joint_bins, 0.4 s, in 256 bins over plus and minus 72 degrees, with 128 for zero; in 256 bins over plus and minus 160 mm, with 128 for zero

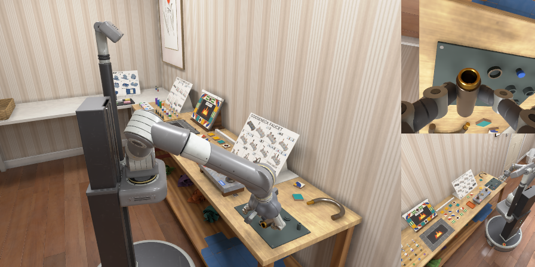R joints 87 48 61 99 -36 59 -159, 543 -312 102, 31 30 -90, -48 87 12, 21, tips 0 -25 175, 30 98 175, 0 20 178, -30 96 176. Torso joints 622. Base. Camera 159 -1099 822, 14 91 -39, 99 -16 -1

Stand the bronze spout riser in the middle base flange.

131 109 135 133 135 151 137 10 128 133 126 128 125 129 128 122 124 128 128 128 128 128 128 128
